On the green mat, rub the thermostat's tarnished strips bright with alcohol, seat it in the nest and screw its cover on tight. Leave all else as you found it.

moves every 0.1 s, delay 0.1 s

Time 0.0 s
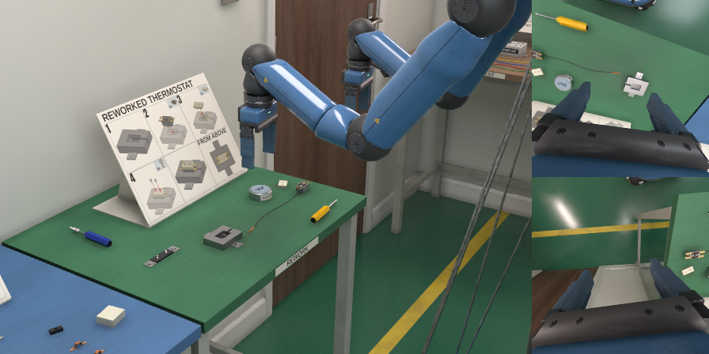C523 R565685788500600500456500410094e615647729 L499676684500600500456500410094e556642633

hold
B501501500
B505502498
B510505496
B516507494
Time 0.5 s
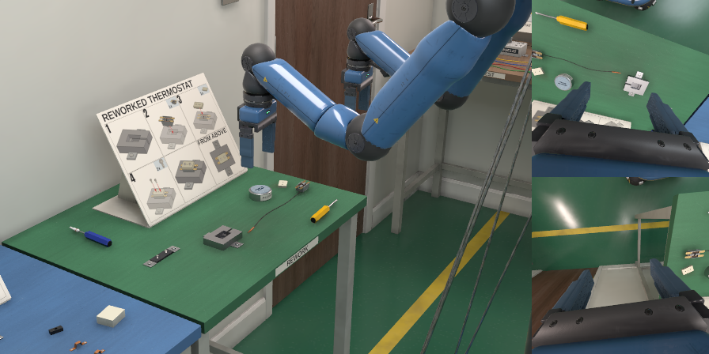C523 R564685788500600500455500411094e613647729 L497675684500600500455500411094e553642634

B520510493
B524511492
L498501500 B527513491
B529514490
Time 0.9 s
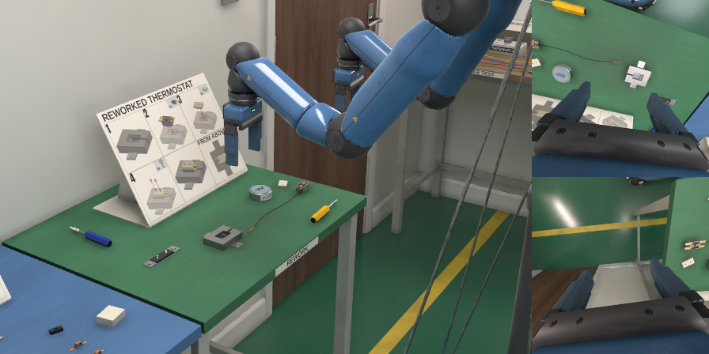C523 R556685790500600500453500412094e604647730 L486676688500600500453500412094e542642636

B531515489
B532515488
B532515488
B531515489
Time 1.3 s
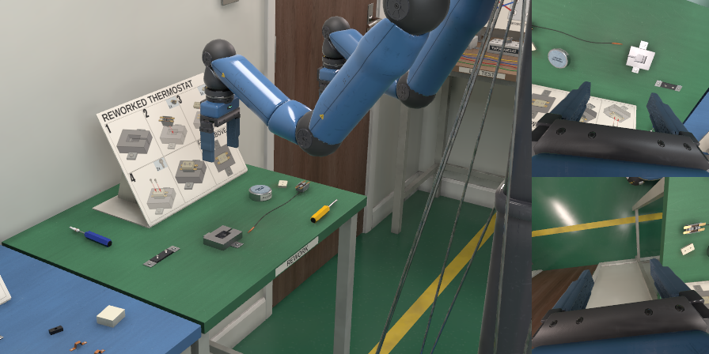C523 R546685793500600500450500413094e592647731 L473676694500600500450500413094e526642640

B530515490
B528514490
B526512491
B522510492
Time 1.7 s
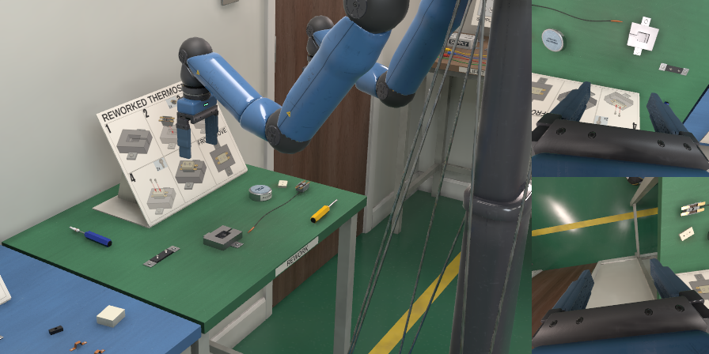C523 R536685796500600500447500415094e580647733 L460676699500600500447500415094e512642643

B518508494
R502499500 B513506495
B508504497
B503502498
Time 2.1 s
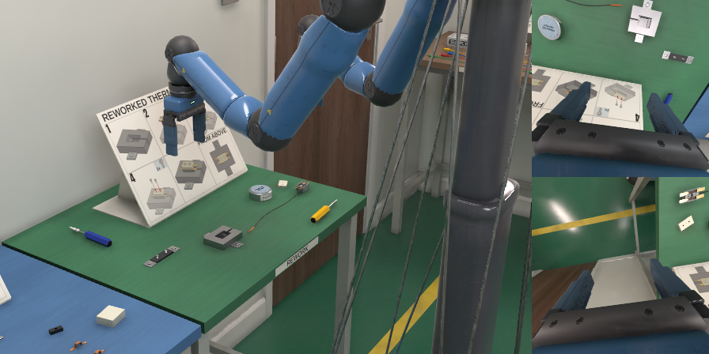C523 R532685798500600500446500416094e575647734 L454676702500600500446500416094e506642645

hold
hold
hold
hold
